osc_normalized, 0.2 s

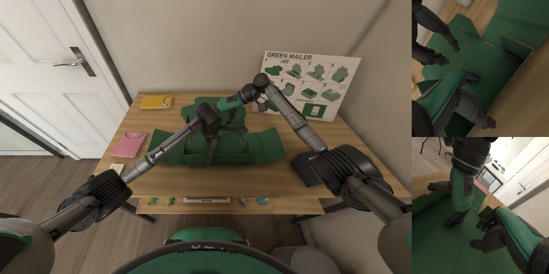R 552 -58 90, 1 17 -98, -5 98 17, 29, tips 20 21 126, 21 65 126, 4 65 125, -12 65 122, -28 67 109. L 425 -22 38, -36 13 -92, -88 29 38, 96, tips 17 13 122, 21 -106 124, 4 -105 124, -13 -106 121, -28 -104 102. Base. Head 1 45. Camera 119 1 518, 63 1 -77, 1 -100 0

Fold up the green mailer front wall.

[0.058, -0.187, 0.112, -0.103, 0.020, 0.042, 0.57, -0.007, 0.009, -0.003, 0.000, 0.000, 0.000, 0.000, 0.000, 0.000, 0.000, 0.000, 0.000, 0.000, 0.000, 0.000, 0.000, 0.000, 0.000, 0.000, 0.000, 0.000, -0.87, 0.000, 0.000, 0.000, 0.000, 0.000, 0.000, 0.001, -0.003, 0.007, 0.000, 0.000, 0.000, 0.000, 0.000, 0.000, 0.000, 0.000, 0.000, 0.000, 0.000]
